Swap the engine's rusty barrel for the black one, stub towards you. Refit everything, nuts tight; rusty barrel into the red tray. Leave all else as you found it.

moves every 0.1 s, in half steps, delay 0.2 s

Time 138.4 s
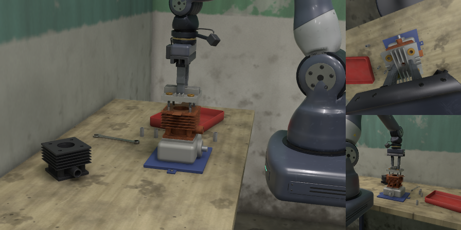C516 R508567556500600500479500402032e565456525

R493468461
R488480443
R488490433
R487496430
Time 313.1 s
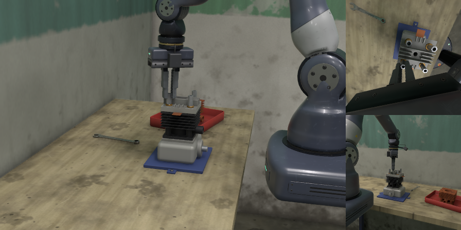C516 R499571551500600500595500530011e559458526

R502498501499584502500
R502498501499602502500
R502498501499606502500
R502498501499604502500
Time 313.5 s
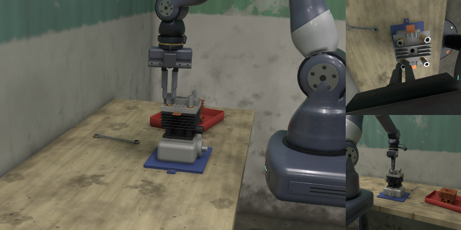C516 R499571551500600500599500487011e559458526

R502498501499606502500
R502498501499606502500
R503498499499606502500
R503498499499606502500
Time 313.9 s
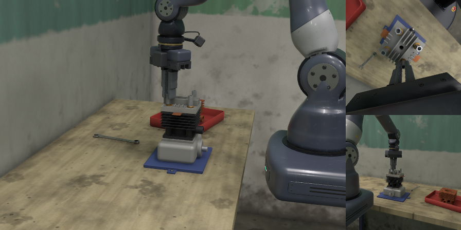C516 R499571551500600500561500421011e559458526

R503498499499606502500
R503498499499604502500
R503498499499604502500
R503498499499608502500
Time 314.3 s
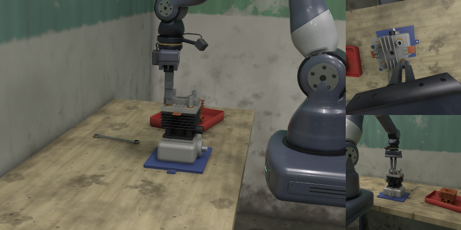C516 R499571551501600501486501401011e558458526

R503498499499606502500
R503498499499606502500
R502498497499606502500
R502498497499606502500
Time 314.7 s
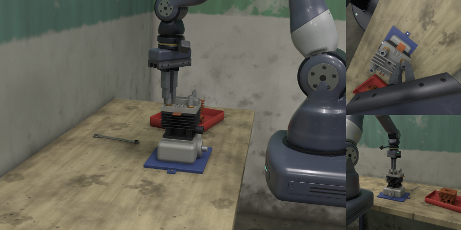C516 R499571551501600501419501441011e558458526

R502498497499606502500
R501498498499606502500
R501498498498608503500
R501498498498606503500
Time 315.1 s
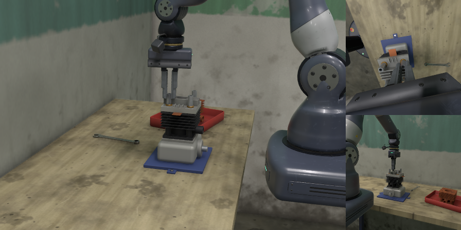C516 R499571551501600500401501517011e558458526

R501498498499606502500
R499498497499604502500
R499498497499606502500
R499498497499604502500
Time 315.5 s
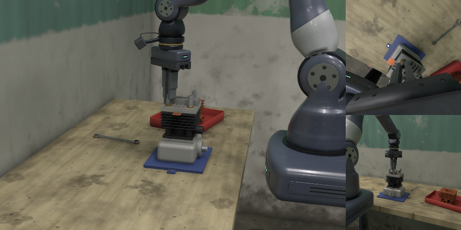C516 R499571551501600500443500582011e559458526

R498498499499598502500
R500498500499568502500
R500498500499532502510
R500498500501512503500
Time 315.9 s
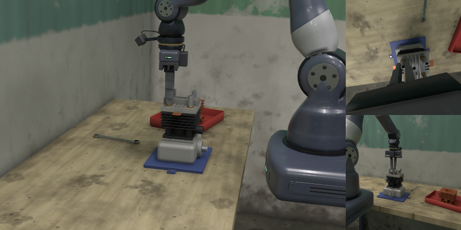C516 R499571551501600500514500599011e558458526

hold
hold
R500500500
hold
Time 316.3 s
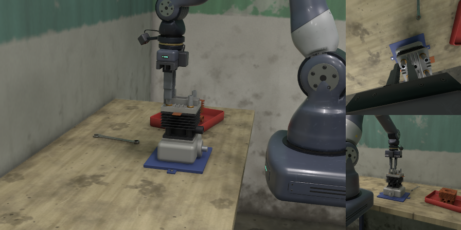C516 R499571551500600500522500597021e559458526

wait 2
R502500501500458500500
R502500501500414500500
R503500499500400500500
R501498498500400500500
R500498500501400498500
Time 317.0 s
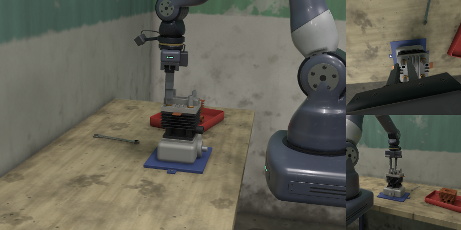C516 R499571551500600500491500600021e559458526

R500500500501400498500
R502500501500398500500
R502498501500398500500
R502498501502400501500
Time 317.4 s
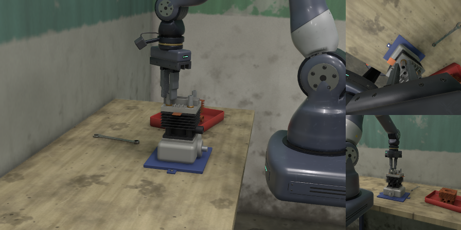C516 R499571551501600500419500559021e559458526

R500500500502400501500
R500500500500398500500
R500500500500398500500
R502500501500402500500
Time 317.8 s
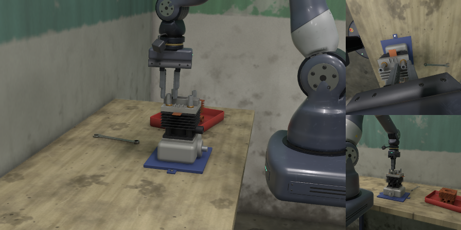C516 R499571551500600500401500486021e559458526

R503498499501400498500
R502498501503398499500
R500500500502400501500
R502500501500400500500
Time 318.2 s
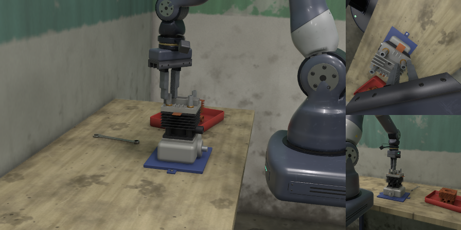C516 R499571551500600500431500428021e559458526

R502500501501400498500
R502500501501400498500
R501500498500398500500
R500498500500400500500
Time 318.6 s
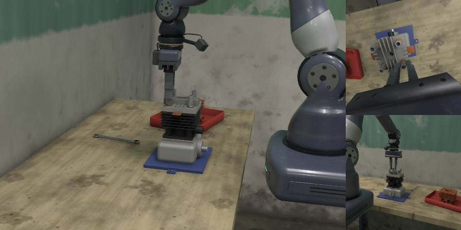C516 R499571551500600500499500400021e559458526

R502498501502408501500
R502500501500442500500
hold
hold
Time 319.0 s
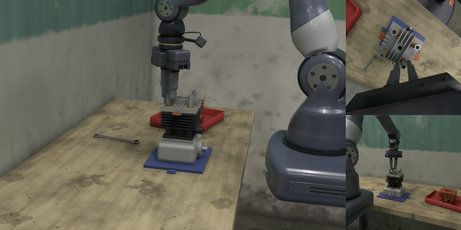C516 R499571551500600500567500426021e559458526

R501498498502500501479
hold
R502500501500500500500
R503500499
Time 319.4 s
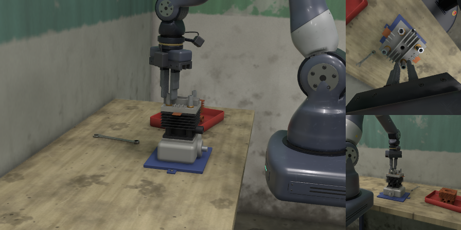C516 R499571551500600500574500432018e559458526

R502500501500508500500
R503500499500542500500
R503500499498578499500
R503500499497594501500
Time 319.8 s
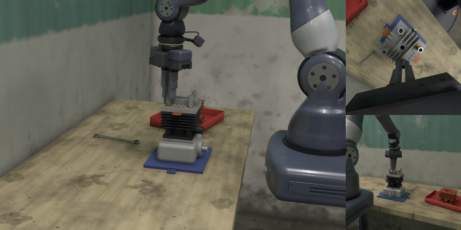C516 R499571551500600500572500431011e559458526

R503500499499600502500
R503500499499600502500
R503500499498600499500
R501500498498600499500
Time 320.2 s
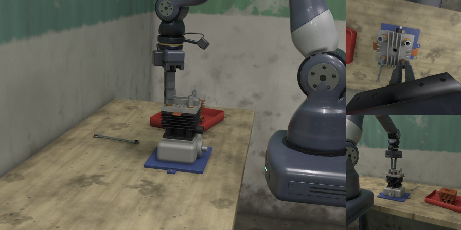C516 R499571551500600500516500401012e559458526

R500500500499602502500
R500500500499600502500
R500500500499600502500
R500500500500600500500
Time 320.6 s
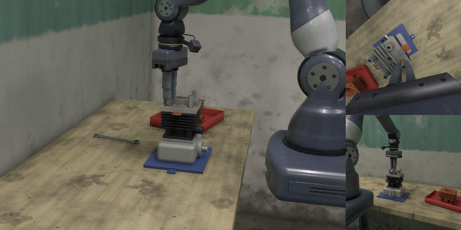C516 R499571551500600500445500416013e559458526

R503500499497600501500
R500500500497602501500
R502500501499600502500
R502500501500584500500
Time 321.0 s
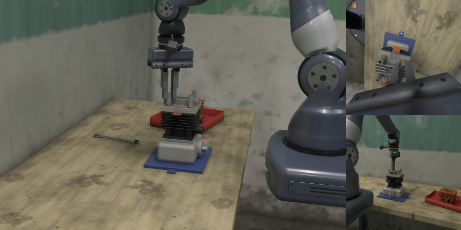C516 R499571551500600500403500475013e559458526

R502500501500566500500
R502500501500548500500
R501500498499536502500
R501500498499522502500
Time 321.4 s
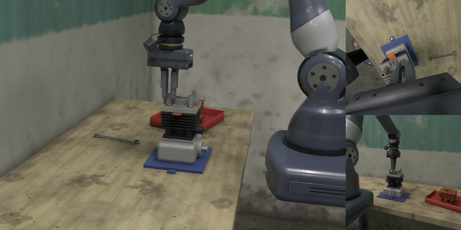C516 R499571551500600500407500537012e558458526

R503500499500510500500
hold
hold
R502500501500502500514
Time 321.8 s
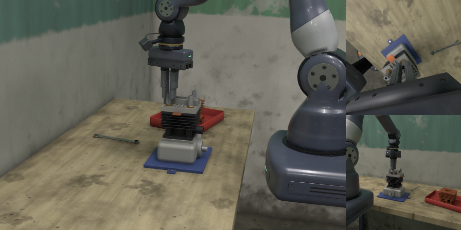C516 R499571551500600500414500551012e559458526

hold
hold
hold
hold
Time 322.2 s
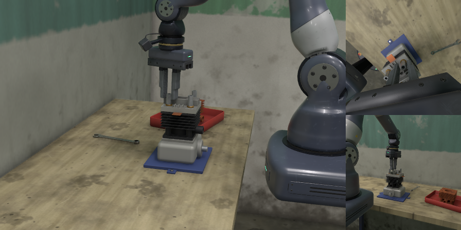C516 R499571551500600500415500552026e558458526

hold
R501488498
R501472498
R503448499500494500500
R504430501500486500540
R512414501500478500540
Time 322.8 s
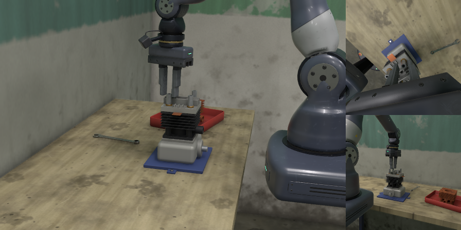C516 R499568551500600500415500552026e560458525

R521406498500472500540
R535406495500470500540
R547410496500468500540
R554414496500468500540
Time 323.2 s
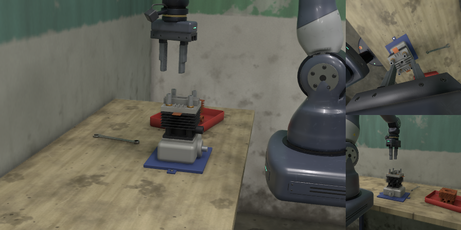C516 R502551551500600500408500538046e571455521

R555418494500470500540
R553422493501472498537
R549428495499474497500
R541440497498478499500
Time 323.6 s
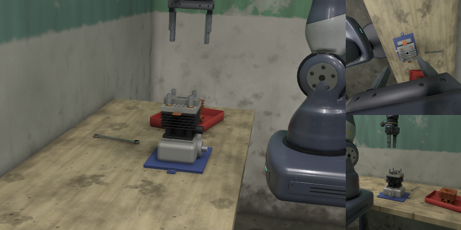C516 R514529549499600500401499513086e590453513

R533452498500482500500
R523468499501488498500
R513482499501494498500
R504492501
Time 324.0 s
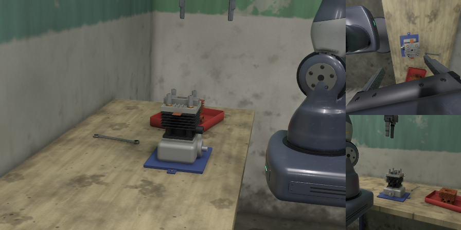C516 R522518548499600500400499498110e596453509

R502496501
hold
hold
hold
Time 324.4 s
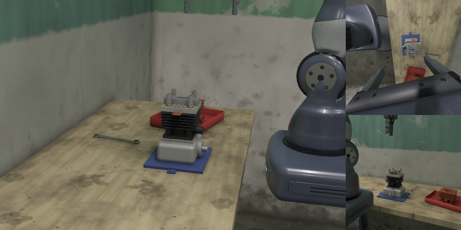C516 R523515548500600500400500495110e597453509

hold
R499502502
hold
hold
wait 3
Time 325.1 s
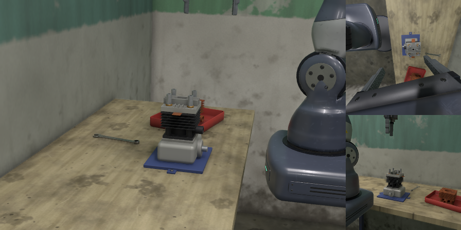C516 R523516548500600500400500496110e597453509

hold
hold
hold
hold
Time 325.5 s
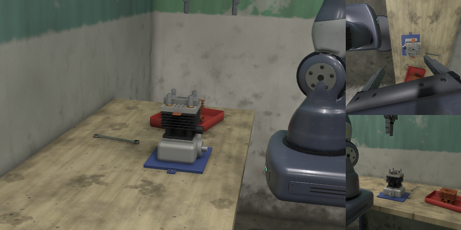C516 R523516548500600500400500496110e597453509

hold
hold
hold
hold
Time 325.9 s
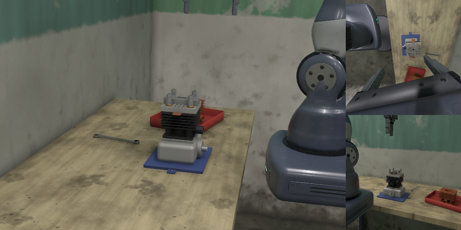C516 R523516548500600500400500496110e597453509

done
